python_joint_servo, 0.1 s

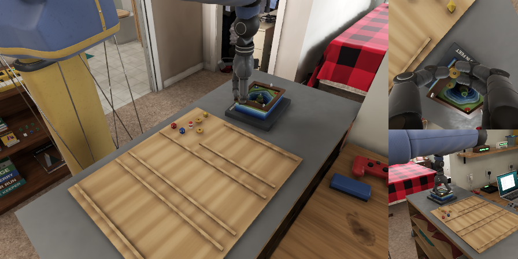R joints 91 14 -105 92 -75 0 54, 758 53 938, 1 1 -100, -40 92 0, 11, tips 0 -19 158, 15 13 160, -15 17 160. Torso joints 807. Camera 953 -728 1438, -35 69 -63, 91 42 -4
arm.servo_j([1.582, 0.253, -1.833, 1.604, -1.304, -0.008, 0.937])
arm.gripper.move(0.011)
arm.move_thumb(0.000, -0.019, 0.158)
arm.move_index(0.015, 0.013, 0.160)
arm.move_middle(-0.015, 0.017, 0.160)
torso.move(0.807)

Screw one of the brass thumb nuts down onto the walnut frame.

arm.servo_j([1.560, 0.259, -1.793, 1.597, -1.336, -0.021, 1.352])
arm.gripper.move(0.000)
arm.move_thumb(0.000, -0.011, 0.154)
arm.move_index(0.015, 0.007, 0.157)
arm.move_middle(-0.015, 0.010, 0.157)
torso.move(0.804)
